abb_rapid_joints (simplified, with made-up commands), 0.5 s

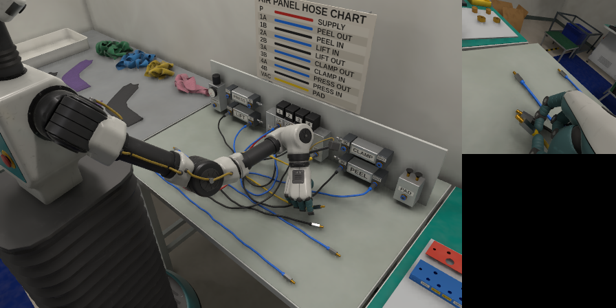R joints 36 24 53 -13 -113 144, 417 -541 30, 8 -21 -98, -94 -34 0, 0, tips 18 38 107, 23 55 108, 7 45 62, -10 43 56, -22 42 50. Torso joints 359. Base. Camera -274 -843 854, 59 50 -63, 60 -80 -7
MoveAbsJ [36.1,23.7,53.0,-12.5,-113.3,143.5], v10, fine, tool0;
g_MoveTo 0.0;
Set_thumb [18.3,38.2,106.8];
Set_index [23.4,55.3,108.3];
Set_middle [6.5,45.0,62.1];
Set_ring [-10.5,43.5,55.7];
Set_little [-22.1,42.0,50.3];
Set_torso [358.6];
Set_base [0.0,0.0,0.0];

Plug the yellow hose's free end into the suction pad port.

MoveAbsJ [24.5,29.8,69.0,-12.2,-110.4,138.3], v150, fine, tool0;
Set_thumb [19.3,51.7,98.3];
Set_index [20.6,44.1,101.3];
Set_middle [6.5,44.3,61.7];
Set_ring [-10.3,42.9,55.3];
Set_little [-21.7,42.0,50.2];
